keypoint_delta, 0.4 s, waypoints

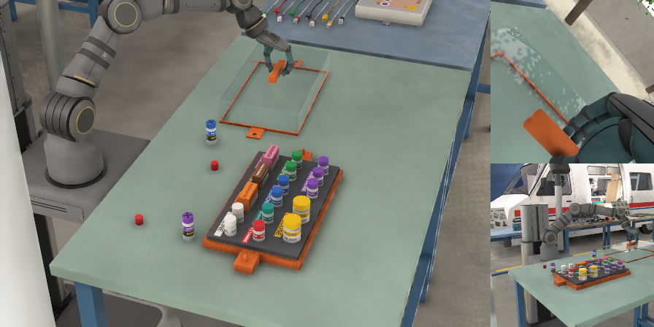R 78 1037 1893, 0 100 0, 95 0 -31, 23, tips 13 21 105, 17 57 105, 4 58 105. Camera 1120, 0 58 82, 100 1 0

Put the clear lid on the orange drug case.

R500503500520500494480499507t500506500i500492500m500494500
